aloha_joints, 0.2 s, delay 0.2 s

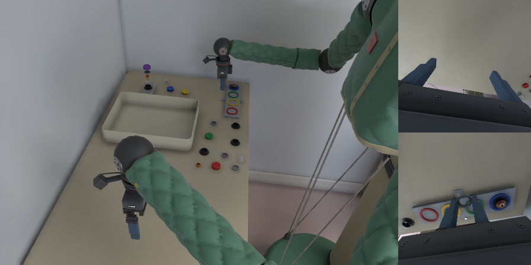R joints -6 41 5 102 42 -101 5, 551 -580 871, -9 1 -100, 0 -100 -1, 28. L joints 47 57 -54 108 68 -94 43, 716 368 1076, 0 0 -100, 0 -100 0, 110. Torso joints 916. Base. Camera 543 867 1803, 6 -75 -65, -99 -12 4
[0.817, 0.997, -0.944, 1.880, 1.193, -1.644, 0.743, 1.00, -0.106, 0.711, 0.079, 1.786, 0.736, -1.763, 0.084, 0.26, 0.916, 0.000, 0.000, 0.000]

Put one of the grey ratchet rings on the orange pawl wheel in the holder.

[0.817, 0.996, -0.944, 1.880, 1.193, -1.644, 0.743, 1.00, -0.165, 0.781, 0.153, 1.694, 0.793, -1.730, -0.020, 0.14, 0.916, 0.000, 0.000, 0.000]
